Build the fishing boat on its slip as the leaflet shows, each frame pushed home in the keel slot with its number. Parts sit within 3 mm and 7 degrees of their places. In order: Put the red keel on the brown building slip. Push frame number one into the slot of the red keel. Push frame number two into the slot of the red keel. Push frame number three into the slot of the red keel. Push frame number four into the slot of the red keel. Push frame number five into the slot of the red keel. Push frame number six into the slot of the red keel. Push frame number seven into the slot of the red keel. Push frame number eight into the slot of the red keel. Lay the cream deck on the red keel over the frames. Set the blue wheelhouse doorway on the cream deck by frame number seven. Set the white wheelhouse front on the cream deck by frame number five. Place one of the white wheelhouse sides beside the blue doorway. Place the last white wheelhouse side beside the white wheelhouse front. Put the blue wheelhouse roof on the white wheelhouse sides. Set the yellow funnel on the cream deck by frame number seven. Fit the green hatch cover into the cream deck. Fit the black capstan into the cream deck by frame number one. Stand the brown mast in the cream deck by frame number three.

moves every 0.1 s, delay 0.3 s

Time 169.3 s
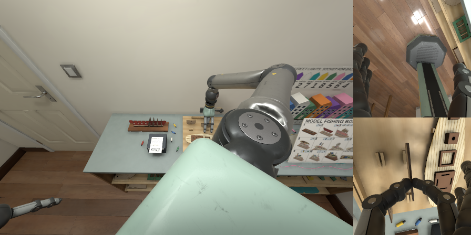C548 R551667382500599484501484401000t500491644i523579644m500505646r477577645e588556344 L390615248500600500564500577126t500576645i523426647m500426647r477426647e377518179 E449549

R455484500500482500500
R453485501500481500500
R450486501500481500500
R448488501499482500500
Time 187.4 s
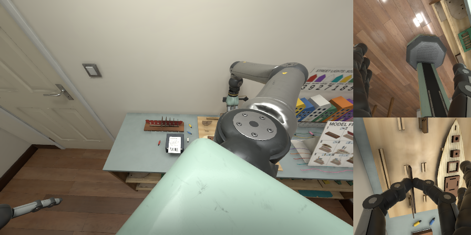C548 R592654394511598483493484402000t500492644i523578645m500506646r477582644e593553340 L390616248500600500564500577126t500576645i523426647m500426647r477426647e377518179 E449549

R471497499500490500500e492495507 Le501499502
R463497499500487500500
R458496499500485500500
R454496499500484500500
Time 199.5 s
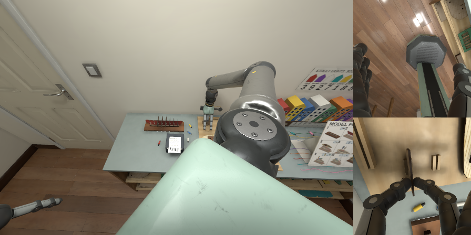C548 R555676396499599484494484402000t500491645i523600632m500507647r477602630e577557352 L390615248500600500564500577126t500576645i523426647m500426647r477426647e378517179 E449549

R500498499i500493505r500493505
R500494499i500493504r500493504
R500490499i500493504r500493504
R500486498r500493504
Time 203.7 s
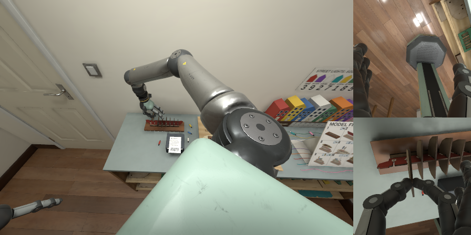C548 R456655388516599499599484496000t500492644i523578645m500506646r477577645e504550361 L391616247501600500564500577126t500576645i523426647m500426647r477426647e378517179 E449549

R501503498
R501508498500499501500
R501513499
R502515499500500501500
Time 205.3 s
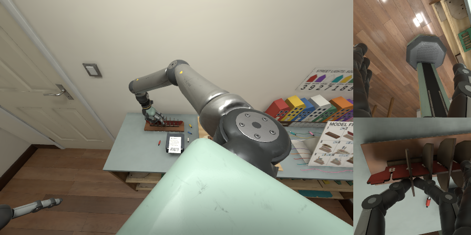C548 R456670388515599499599485496001t500490644i523578645m500509647r477577645e502559360 L391615247500600500564500577126t500576645i523426647m500426647r477426647e378517179 E449549

Rt500496501i500514492m500504501r500514492
Ri500513491r500513492
R501495499i500512491r500510494
R501491499i500509493r500508494
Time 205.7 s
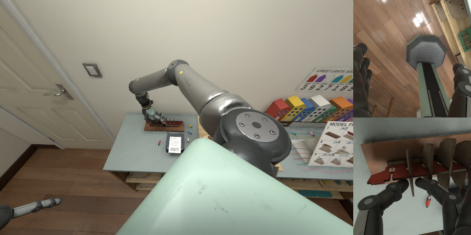C548 R456670388515599499599485496010t500485644i523587641m500513646r477586640e502559360 L391615247501600500564500577126t500576645i523426647m500426647r477426647e378517179 E449549

R501485499i500506495r500506495
R501481499t500499500m500501500
R508479499500502500500t500496500m500504500
R518482497500504500500i500501499
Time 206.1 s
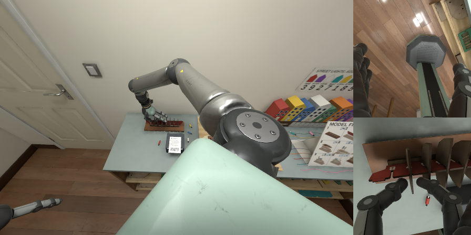C548 R456667388515599499599485496012t500484645i523600631m500514647r477599633e503558360 L391616247501600500564500577126t500576645i523426647m500426647r477426647e378517179 E449549

R527485497500507500500e525487508
R536488497499509500500
R542491497499510500500
R547493497500512499500
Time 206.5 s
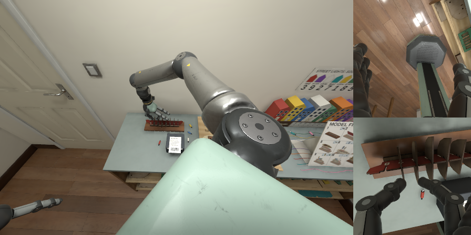C548 R461659387514599498599486492018t500481645i523602629m500517647r477598633e509553362 L391616247501600500564500577126t500576645i523426647m500426647r477426647e379517179 E449549

R550494496500513499500
R552496496500514500500
R554498496499515500500
R554499496499515500500
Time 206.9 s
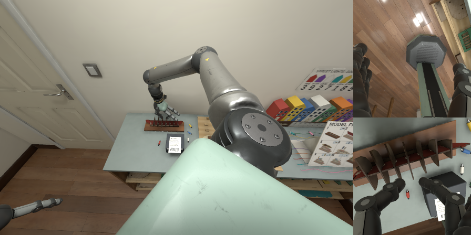C548 R477656387514599496596485478020t500480645i523602629m500518647r477598633e527549365 L391616247501600500564500577126t500576645i523426647m500426647r477426647e378517179 E449549

R554500496500516499500
R554501496500516499500
R554502496500516499500
R554503495500517500500
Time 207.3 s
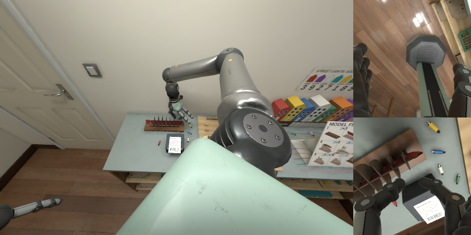C548 R503655385513599492588485455020t500480645i523602629m500518647r477598633e550550363 L391616247501600500564500577126t500576645i523426647m500426647r477426647e378517179 E449549

R554503496500517500500
R555504495499516499500
R554504495499516499500
R553504496500517500500
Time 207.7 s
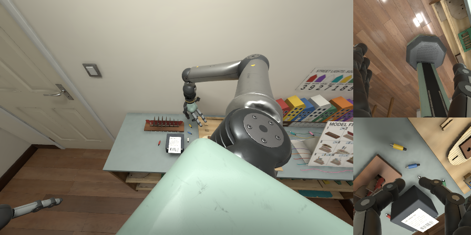C548 R526657384511599489573485434020t500480645i523602629m500518647r477598633e571553356 L390616248501600500564500577126t500576645i523426647m500426647r477426647e378517179 E449549

R554504496500517500500
R554504496500517499500e525498478
R554504496500517499500e520492482
R554504496500516499500e517492484
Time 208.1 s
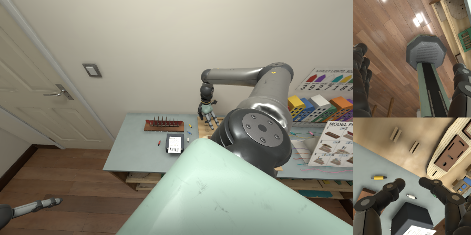C548 R547659383509599486557484419020t500480645i523602629m500518647r477598633e587556346 L390616248500600500564500577126t500576645i523426647m500426647r477426647e378517179 E449549

R554505496501515499500
R554505496501515500500
R554505496500515500500
R553505495500514499500
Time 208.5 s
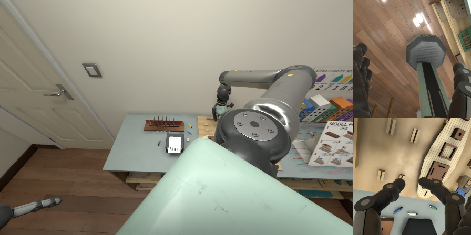C548 R573661382505599484532483407020t500480645i523602629m500518647r477598633e597553337 L390615248500600500564500577126t500576645i523426647m500426647r477426647e377517179 E449549

R549504496500513499500
R546504496500512500500e502503496
R540503496501510500500e503503497
R534502496501508500500e501503498
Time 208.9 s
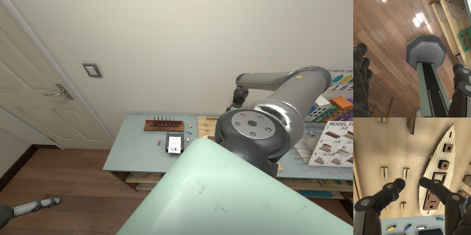C548 R596664380502599483511483402020t500480645i523602629m500518647r477598633e601552331 L390615248500600500564500577126t500576645i523426647m500426647r477426647e377517179 E449549

R525501497500505499500
R514501498500503499500
R507500499
hold
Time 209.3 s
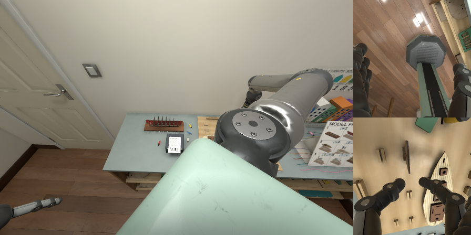C548 R613665379500599483497483401020t500480645i523602629m500518647r477598633e602553329 L390616248500600500564500577126t500576645i523426647m500426647r477426647e377517179 E449549

hold
hold
hold
hold
R499499498
